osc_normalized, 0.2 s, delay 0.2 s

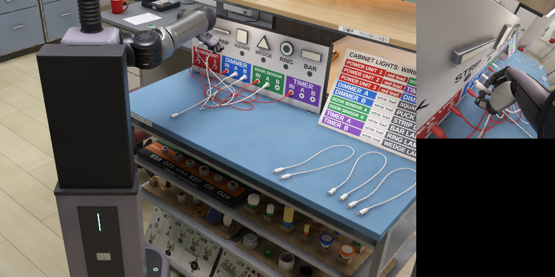R 575 -401 1002, 35 -23 -91, -55 -83 0, 2, tips 16 28 90, 15 47 91, 5 38 52, -9 37 47. Base. Camera -1421 -322 1796, 85 -2 -52, -2 -100 1

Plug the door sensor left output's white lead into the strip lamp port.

[0.029, -0.022, -0.004, -0.004, -0.004, -0.006, 1.00, 0.000, 0.000, 0.000, 0.000, 0.000, 0.000, 0.000, 0.000, 0.000, 0.000, 0.000, 0.000, 0.000, 0.000, 0.000]
